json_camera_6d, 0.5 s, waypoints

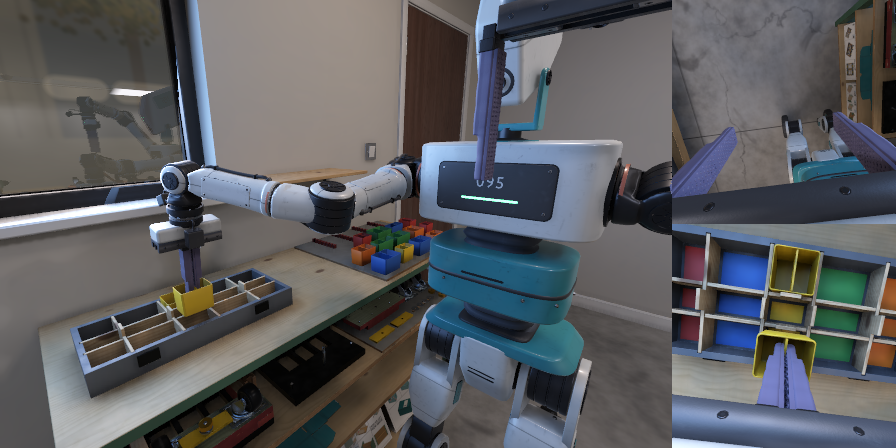R -324 149 705, -8 93 35, 70 -20 68, 2. L 203 -46 272, 2 97 26, -72 -17 68, 128. Base. Camera 443, -2 -97 -26
{"right": {"position": [-0.324, 0.149, 0.705], "rotation": [-0.708, -0.299, 0.640, 0.702, -0.195, 0.685], "gripper": 0.002}, "left": {"position": [0.203, -0.046, 0.272], "rotation": [-0.698, 0.199, -0.688, -0.716, -0.169, 0.677], "gripper": 0.128}, "base": [0.000, 0.000, 0.000]}

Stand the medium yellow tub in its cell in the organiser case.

{"right": {"position": [-0.324, 0.165, 0.708], "rotation": [-0.708, -0.300, 0.639, 0.702, -0.197, 0.684], "gripper": 0.000}, "left": {"position": [0.203, -0.046, 0.272], "rotation": [-0.698, 0.199, -0.688, -0.716, -0.169, 0.677], "gripper": 0.128}, "base": [0.000, 0.000, 0.000]}
